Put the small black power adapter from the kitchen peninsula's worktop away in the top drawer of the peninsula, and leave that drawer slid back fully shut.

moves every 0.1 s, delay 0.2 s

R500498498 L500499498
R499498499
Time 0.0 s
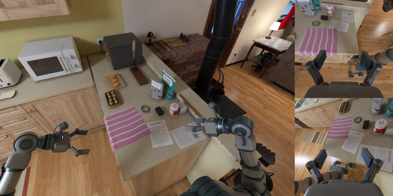C544 R550642350431557544568533565096e610673281 L426647329577556530540494408096e371655244 E469544

R498499501
R495500505499500501500 L499498499
R492501509499500502500e497501511
R489502513499500502500e494503515
R486503516498500502500e494501518
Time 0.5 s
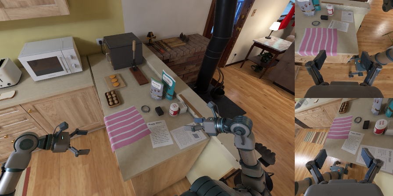C544 R549642351430557544568533565096e610673282 L426647329577556530540494409096e371655244 E469544

R482504519497500503500e495499521
R479505522497500503500e494499523
R477506524497501501500e492498526
R474508526497501500500e491496528
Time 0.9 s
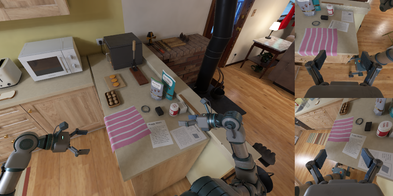C544 R543645359428556541567538564096e607673289 L426647329577556530540494409096e371655244 E469544

R471511527496501500500e491494528
R471513527497502499500e491493528
R471515528498502497500e491491528
R472517527498503495500e491488529
